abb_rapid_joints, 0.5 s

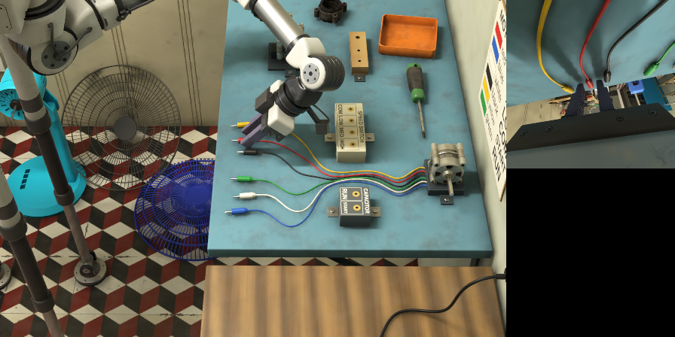R joints -37 99 102 95 50 103 127, 625 -79 21, -65 4 -76, -6 -100 0, 22. Torso joints 535. Camera 684 -1260 1238, -3 67 -74, 100 0 -4
MoveAbsJ [-37.0,98.9,101.8,95.3,50.1,102.6,126.9], vmax, fine, tool0;
g_MoveTo 22.4;
Set_torso [535.2];

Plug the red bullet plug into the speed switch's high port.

MoveAbsJ [-37.1,98.1,102.2,95.4,51.0,101.8,127.2], vmax, fine, tool0;
g_MoveTo 0.4;
